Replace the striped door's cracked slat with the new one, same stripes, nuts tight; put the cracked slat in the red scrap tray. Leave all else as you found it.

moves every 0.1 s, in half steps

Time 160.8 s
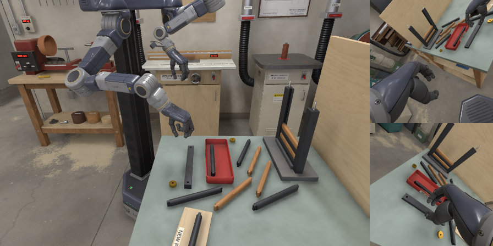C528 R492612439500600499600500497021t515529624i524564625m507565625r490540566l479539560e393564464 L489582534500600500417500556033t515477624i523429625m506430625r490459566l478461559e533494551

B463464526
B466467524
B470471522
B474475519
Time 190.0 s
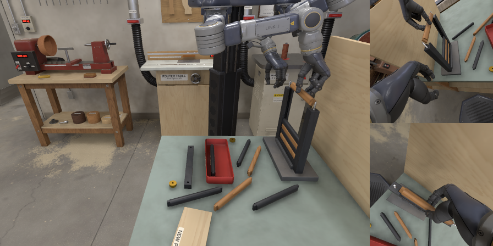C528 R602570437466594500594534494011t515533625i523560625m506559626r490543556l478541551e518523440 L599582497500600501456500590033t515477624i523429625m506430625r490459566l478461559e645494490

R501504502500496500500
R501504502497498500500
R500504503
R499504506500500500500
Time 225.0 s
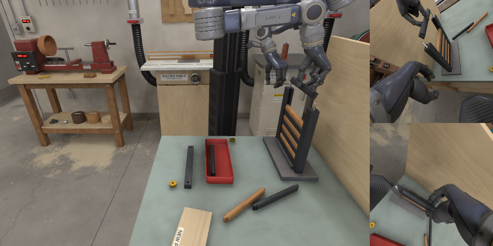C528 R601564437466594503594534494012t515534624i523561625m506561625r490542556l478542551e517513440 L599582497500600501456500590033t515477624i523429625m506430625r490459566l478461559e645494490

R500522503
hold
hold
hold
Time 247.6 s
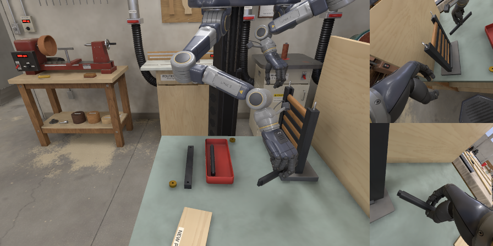C528 R571615389497600502550503413012t514534624i524559626m506561625r490541558l478541553e496548456 L599582497500600501456500590033t515477624i523429625m506430625r490459566l478461559e645494490

R508416573508470509500t504520493i497487495r500501498l500501498e468452498
R509416578508470509500e472450497
R510416576508470509500e476448496
R510416576508470509500r499501499e482448494
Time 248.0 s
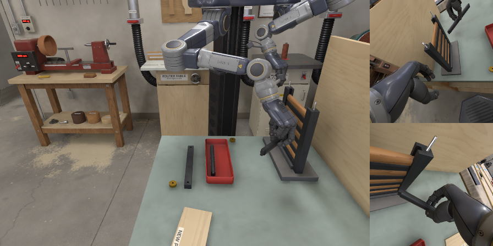C528 R572597405490599504567510427012t515533625i523559626m506561625r490542556l478542551e489537456 L599582497500600501456500590033t515477624i523429625m506430625r490459566l478461559e645494490

R510414576508470509500e485448494
R510414576506470508500e492448493
R510414576506470508500e495450494
R510416576508470509500e502450490
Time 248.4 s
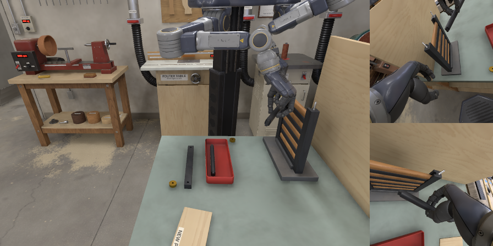C528 R573581419483598505579517441012t515533625i523559626m506561625r490542556l478542551e486526455 L599582497500600501456500590033t515477624i523429625m506430625r490459566l478461559e645494490

R513418577508470509500e510450487
R525424570508468509500e524454478
R544436557508468509500e548460467 Le501498502
R569458537508468509500e573468454
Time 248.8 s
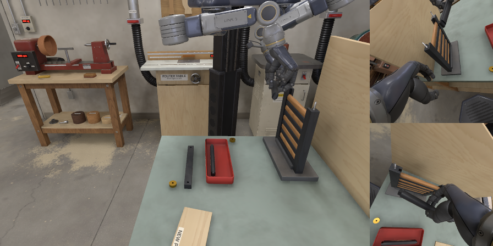C528 R577563435474596505590526465012t515533625i523559626m506561625r490542556l478542551e491516451 L599582497500600501456500590033t515477624i523429625m506430625r490459566l478461559e645494490

R589480521508468509500e599480448
R596494507508472509500e606490453
R592504500506476508500e602498464
R568514499504482505500e575506478
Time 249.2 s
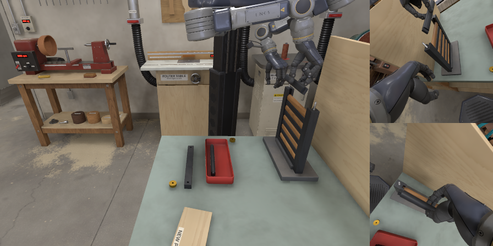C528 R597561437466594503593534486012t515533625i523559626m506561625r490542556l478542551e513513441 L599582497500600501456500590033t515477624i523429625m506430625r490459566l478461559e645494490

R540524501501490502500e545512489
R517530502
R504534502
R498522501
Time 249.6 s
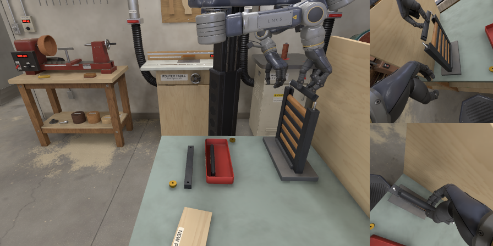C528 R602566437465594503593535491012t515533625i523559626m506561625r490542556l478542551e519516440 L599582497500600500456500590033t515477624i523429625m506430625r490459566l478461559e645494490

R498506501
hold
hold
hold
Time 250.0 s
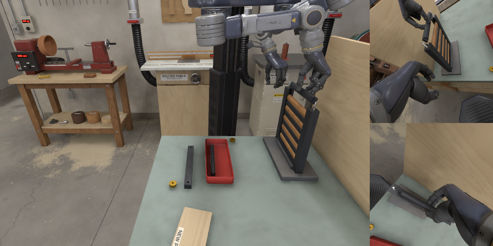C528 R602569437465594502593535491012t515533625i523559626m506561625r490542556l478542551e518517440 L599582497500600501456500590033t515477624i523429625m506430625r490459566l478461559e645494490

hold
R498500504
hold
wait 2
R501502502
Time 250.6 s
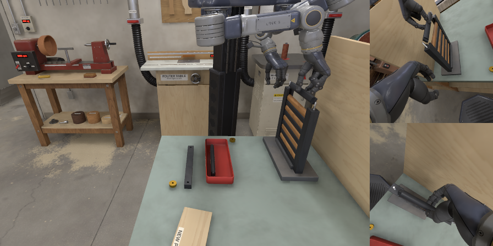C528 R602569437465594503593535491012t515533625i523559626m506561625r490542556l478542551e518517440 L599582497500600501456500590033t515477624i523429625m506430625r490459566l478461559e645494490

R501506502503502500500
R501508502503504500500i498486494m500492497r500501500
R500508503
R500506503
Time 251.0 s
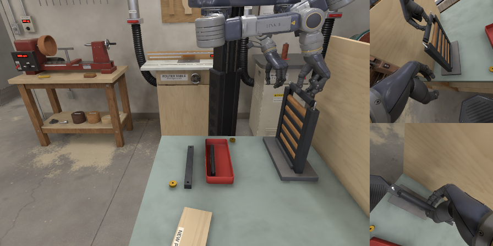C528 R602571437465594505593535489012t515533625i523559626m506561625r490543556l478542551e518518440 L599582497500600501456500590033t515477624i523429625m506430625r490459566l478461559e645494490

R500504503
R500502503
R499502506
R501500507501500502500
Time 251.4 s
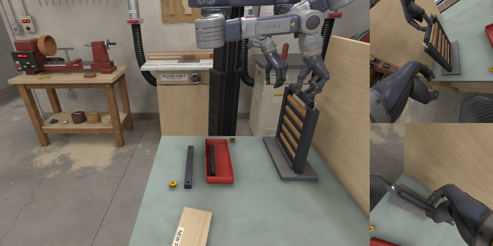C528 R602572437465594504593535489012t515533625i524559626m506561625r490543556l478542551e518519440 L599582497500600501456500590033t515477624i523429625m506430625r490459566l478461559e645494490

R501500507503500500500
R499502506504500499500
R498502504504500499500
R500502503
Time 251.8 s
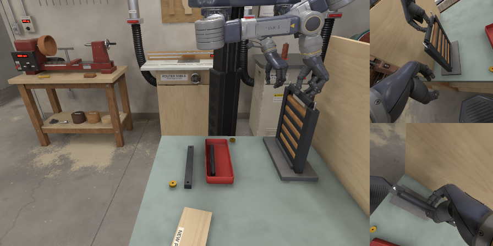C528 R602572438465594507593535490011t515533625i524559626m506561625r490543556l478542551e518520440 L599582497500600501456500590033t515477624i523429625m506430625r490459566l478461559e645494490

R504502502
R506500501
R506500501500500497500
R503500500499500493500
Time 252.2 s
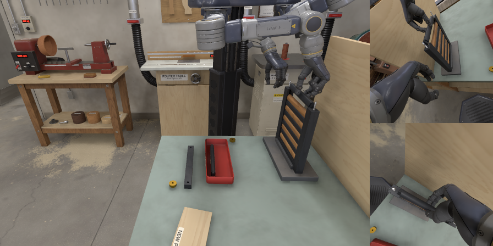C528 R602572437466594507593535491012t515533625i524559625m506560625r490543556l478542551e519520440 L599582497500600501456500590033t515477624i523429625m506430625r490459566l478461559e645494490

R498498501497500484500
R496498501497500474500e447524514
R493500501496500470500
R491502502496500470500
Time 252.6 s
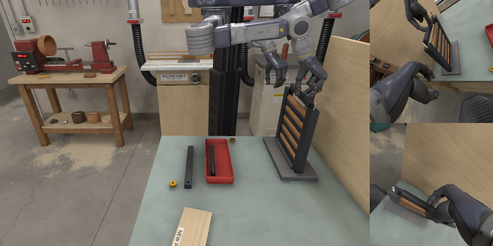C528 R602572437482598506598519490012t515533625i524559625m506560625r490543556l478542551e509525442 L599582497500600501456500590033t515477624i523429625m506430625r490459566l478461559e645494490

R491504502497500471500
R491504502498500476500
R494506505499500486500
R498510504
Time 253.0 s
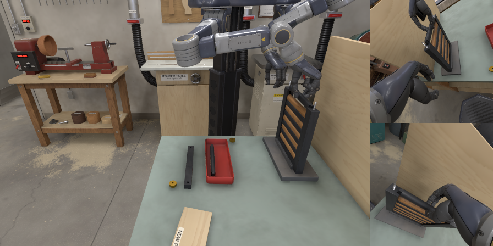C528 R601574437499600504599501490012t515533625i524559625m506560625r490543556l478542551e500533448 L599582497500600501456500590033t515477624i523429625m506430625r490459566l478461559e645494490

hold
hold
hold
R500508503
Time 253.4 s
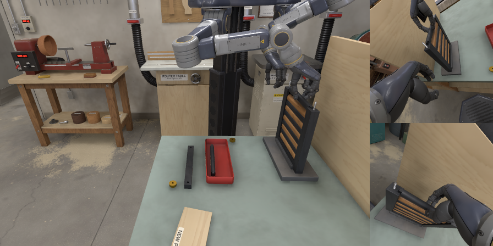C528 R601575437499600504599501490012t515533625i524559625m506560625r490543556l478542551e500534448 L599582497500600501456500590033t515477624i523429625m506430625r490459566l478461559e645494490

R501516504
R500512503
R500504503
hold
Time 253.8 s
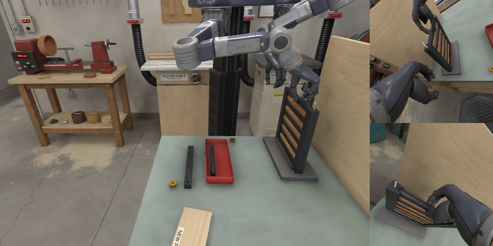C528 R601577437499600504599501490012t515533625i524559625m506560625r490543556l478542551e500536448 L599582497500600501456500590033t515477624i523429625m506430625r490459566l478461559e645494490

hold
R500498503t503516495i498490496m499495497
Rt501505499i499496499m500498499
Rt500499500i500501500m500501500
R500494503t500498500i500502500m500502500
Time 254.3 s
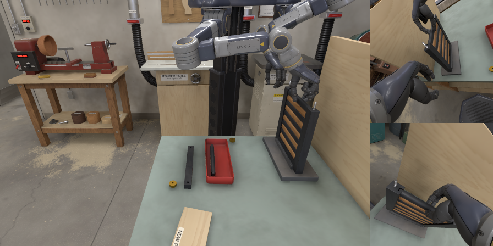C528 R601577437499600504599501490015t515531625i523560626m506561625r490543556l478542551e500536448 L599582497500600501456500590033t515477624i523429625m506430625r490459566l478461559e645494490

R500478503t500497500i500503500m500503500e501482494
R500460503t500496500i500504500m500504500
R493452503t500489500i500512500m500511501r500498504l500498504
R481456502t500487500i500514500m500513501l500499503
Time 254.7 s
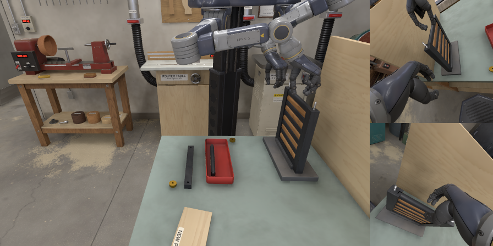C528 R600569437499600504599501490030t515524625i523569626m506569626r490542558l478541553e499531448 L599582497500600501456500590033t515477624i523429625m506430625r490459566l478461559e645494490

R463484499t500490499m500510500r500498507l501498506
R445516498498500501500r500500504l501500503
R426540498r500500504l500500503e440526546
R414554495l500500502e435536560
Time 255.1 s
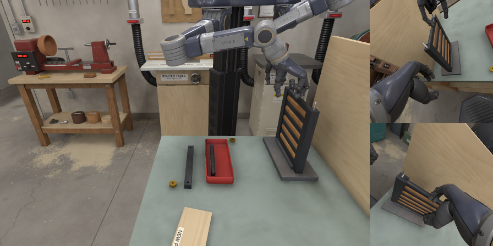C528 R586574436499600504599501490045t515516624i523577626m506577625r490541563l478540557e489534454 L599582497500600501456500590033t515477624i523429625m506430625r490459566l478461559e645494490

R410558493499498498500r500500502e436540570
R409560496r500500502e445538572
R409560496498500501500l501500501e451532573
R411560495r500499501
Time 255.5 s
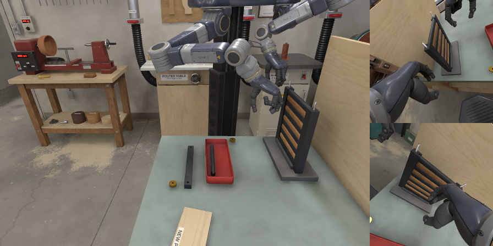C528 R568585434500600503600500490045t515516624i523577626m506577625r490541565l478540559e476542471 L599582497500600501456500590033t515477624i523429625m506430625r490459566l478461559e645494490

R411560495
R409560496498498501500l500499501
R408558494e479520563
R410558493e484514554
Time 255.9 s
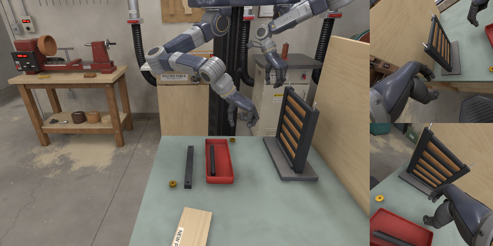C528 R549599432500600502600500491045t515516624i523577626m506577625r490540566l478539560e470549487 L599582497500600501456500590033t515477624i523429625m506430625r490459566l478461559e645494490

R411560495e491516549
R409560496498498501500e494516543
R411558495e498514535
R411558495e500514526
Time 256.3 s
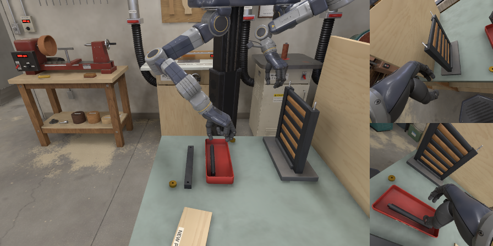C528 R526614431500600501600500492045t515516624i523577626m506577625r490540566l478539560e468552497 L599582497500600501456500590033t515477624i523429625m506430625r490459566l478461559e645494490

R410558493e504514517
R410558493e506512511
R414556495e507510502
R421552497498498501500e506510495
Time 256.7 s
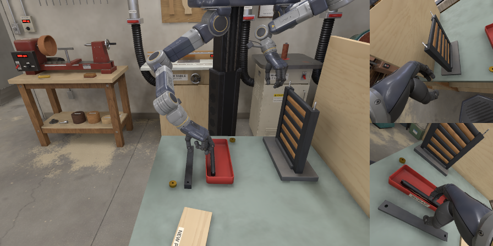C528 R507627429500600501600500492045t515516624i523577626m506577625r490540566l478539560e469555499 L599582497500600501456500590033t515477624i523429625m506430625r490459566l478461559e645494490

R439538498e507508492
R460524499e505504493
R482510499e502500493
R496502501
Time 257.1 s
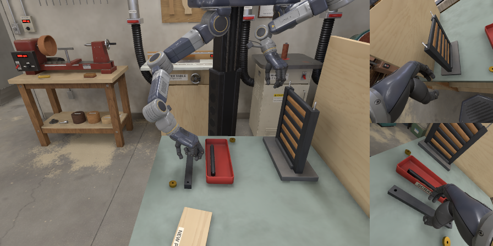C528 R499632428500600501600500493045t515516624i523577626m506577625r490540566l478539560e470557498 L599582497500600501456500590033t515477624i523429625m506430625r490459566l478461559e645494490

hold
hold
hold
R503514503t500504500i500495500m500496500
R504532502t500505500i500494500m500495500
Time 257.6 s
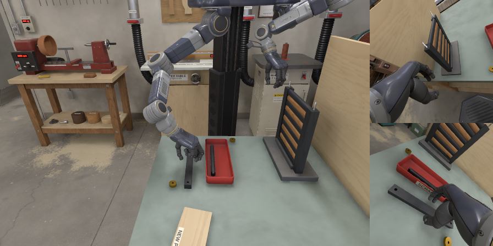C528 R499634428500600501600500493041t515518624i523574626m506575625r490540566l478539560e471557498 L599582497500600501456500590033t515477624i523429625m506430625r490459566l478461559e645494490

R504536502500502500500i500494500m500495500
R503530500t500504500i500494500m500495500
R503518500t500503500i500494500m500495500
Rt500503500i500494500m500495500
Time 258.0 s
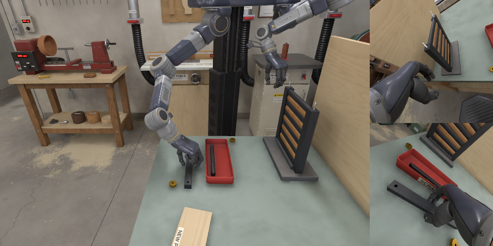C528 R500640428500600501600500492030t515523624i523566626m506568625r490540566l478539560e473560496 L599582497500600501456500590033t515477624i523429625m506430625r490459566l478461559e645494490

Rt500503500i500494499m500495500
Rt500504500i500494499m500495500
Rt500504500i500494500m500495500
Rt500499500i500501500m500495500
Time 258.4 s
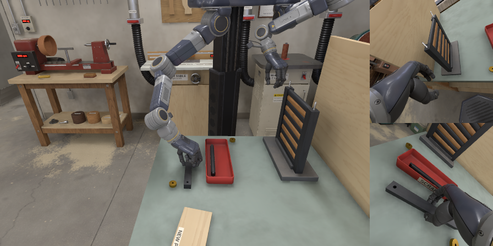C528 R500640428500600501600500492023t515524624i524562626m506563626r490540566l478539560e473560496 L599582497500600501456500590033t515477624i523429625m506430625r490459566l478461559e645494490

Rt500503499i500498499m500499499
Rt501512497i499495498m500496498r500500498l501501498
Rt502520495i499491497m500494496r500500497
Rt502521494i498490497m499492496l501501497
Rm499491497r500500497
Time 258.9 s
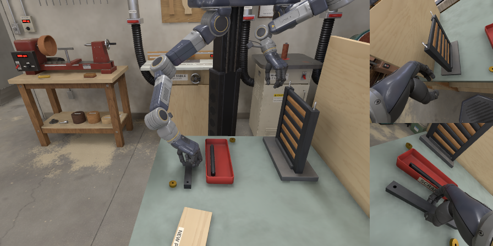C528 R500640428500600501600500492021t515526624i524562625m506562625r490540563l479540557e473560496 L599582497500600501456500590033t515477624i523429625m506430625r490459566l478461559e645494490

Rm499491497r500500497l501500498
Rt502519495r500500497l500500498
Rm500491496r500500497l500500498
R501486502
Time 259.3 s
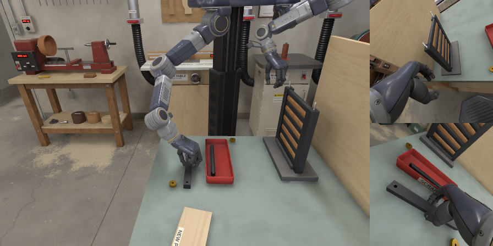C528 R500640428500600501600500492021t515526624i523562625m506562625r490540560l479540555e473560496 L599582497500600501456500590033t515477624i523429625m506430625r490459566l478461559e645494490

R503468503r500501497l500501498
R514446504498500501500e482476512
R532424505500500503500e476468512
R552416507499500506500r500501498l500501498e478468508
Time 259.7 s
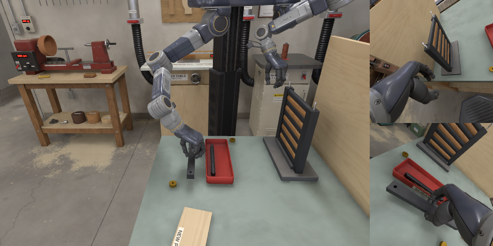C528 R504627428498600501600502492021t515526624i523562625m506562625r490541558l478541553e470556499 L599582497500600501456500590033t515477624i523429625m506430625r490459566l478461559e645494490

R570420508501500507500e483472501
R579424508501500507500e487472487
R582426509501500507500t501519495r499502499e490470478
R582426509501500507500e492468468
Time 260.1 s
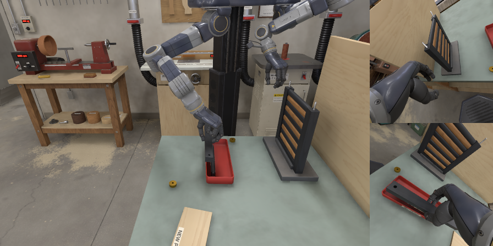C528 R521610430492600501599508492021t515526624i523562625m506562625r490542556l478542551e466549497 L599582497500600501456500590033t515477624i523429625m506430625r490459566l478461559e645494490

R582426509501500507500e497468458
R583426510501500507500e503466449
R583426510501500507500e506464441
R582426509501502507500e513460433
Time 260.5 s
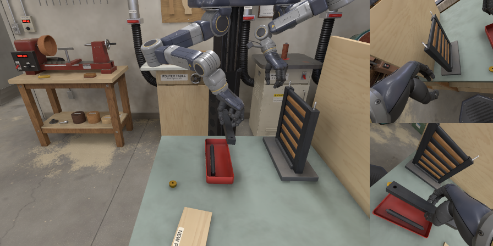C528 R536596431486599501599514492021t515526624i523562625m506562625r490543556l478542551e466541486 L599582497500600501456500590033t515477624i523429625m506430625r490459566l478461559e645494490

R582426509501502507500e522460428
R582426509501500507500e530452422
R582426509501500507500
R583426510501500507500
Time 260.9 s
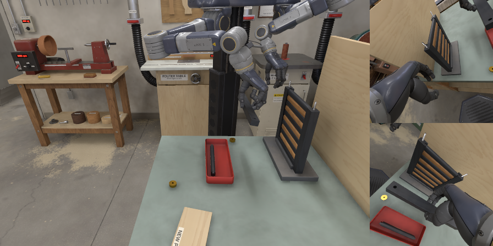C528 R556578432479598502597521492021t515526624i523562625m506562625r490543556l478542551e472531470 L599582497500600501456500590033t515477624i523429625m506430625r490459566l478461559e645494490

R584428512501500507500
R588434511501500507500e571446422
R593444510502500509500e579446426
R598456511502500509500e593452430
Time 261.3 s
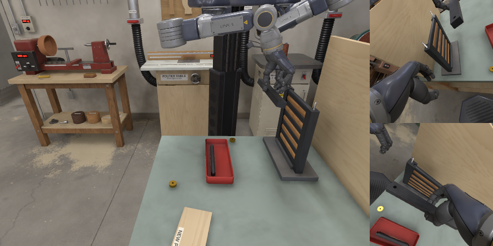C528 R575565434473596503596527492021t515526624i523562625m506562625r490543556l478542551e487519453 L599582497500600501456500590033t515477624i523429625m506430625r490459566l478461559e645494490

R604468511499500508500e602462438
R605480513499500508500e605468449
R601492514501500507500
R584498512499500506500
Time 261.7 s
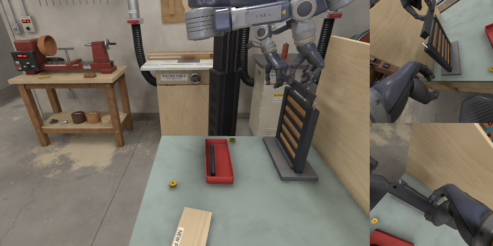C528 R597562436467594503594533492021t515526624i523562625m506562625r490543556l478542551e510512442 L599582497500600500456500590033t515477624i523429625m506430625r490459566l478461559e645494490

R560502508500500503500
R535502505
R513500503500500500500
hold
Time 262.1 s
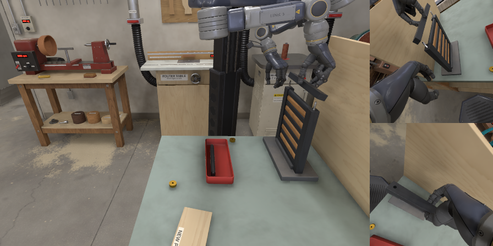C528 R604562437465594503593535492021t515526624i523562625m506562625r490543556l478542551e520512440 L599582497500600500456500590033t515477624i523429625m506430625r490459566l478461559e645494490

hold
hold
R501502504498500501500
R501506504
